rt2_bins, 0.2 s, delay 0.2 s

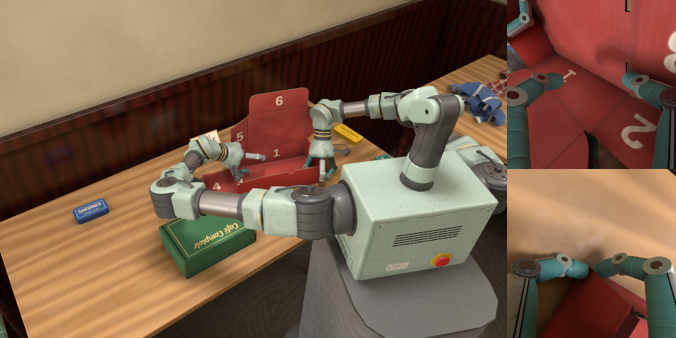R 455 33 789, -44 9 -89, -21 96 20, 10, tips 0 -13 131, 12 5 129, -8 10 128. L 560 256 834, 36 -73 -58, -31 50 -81, 69, tips 0 49 148, 39 -23 147, -29 -17 148. Base. Camera -541 458 1796, 73 -14 -67, -18 -98 0

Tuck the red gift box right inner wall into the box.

0 128 128 128 128 129 128 254 128 128 128 129 128 129 128 128 128 128 128 128 128 128 128 108 128 128 128 128 128 128 128 128 128 128 128 128
